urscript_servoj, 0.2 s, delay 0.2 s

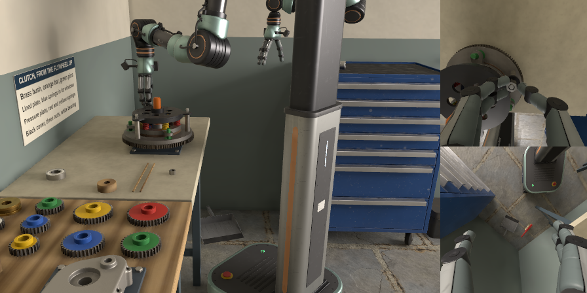R joints -23 51 132 46 -96 -58, 301 -339 227, 0 0 -100, 0 100 0, 126, tips 0 -75 146, 12 74 147, -12 74 147. L joints -8 14 111 13 -104 134, 365 298 140, -2 2 -100, 64 -77 -3, 14, tips 0 15 146, 12 -15 147, -12 -16 146. Torso joints 917. Base. Camera -769 1173 455, 64 -70 -32, -74 -67 1
servoj([-0.3940, 0.8824, 2.3118, 0.7975, -1.6825, -1.0188]) # right
rq_move(0) # right
set_thumb([0.000, -0.075, 0.146]) # right
set_index([0.012, 0.074, 0.147]) # right
set_middle([-0.012, 0.074, 0.147]) # right
servoj([-0.1450, 0.2456, 1.9446, 0.2307, -1.8104, 2.3468]) # left
rq_move(227) # left
set_thumb([0.000, 0.015, 0.146]) # left
set_index([0.012, -0.015, 0.147]) # left
set_middle([-0.012, -0.016, 0.146]) # left
set_torso([0.917])
set_base([0.000, 0.000, 0.0000])

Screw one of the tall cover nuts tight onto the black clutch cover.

servoj([-0.1507, 0.2380, 1.9500, 0.2150, -1.8056, 2.0673]) # left
rq_move(255) # left
set_thumb([0.000, -0.008, 0.133]) # left
set_index([0.012, 0.003, 0.138]) # left
set_middle([-0.012, 0.002, 0.138]) # left
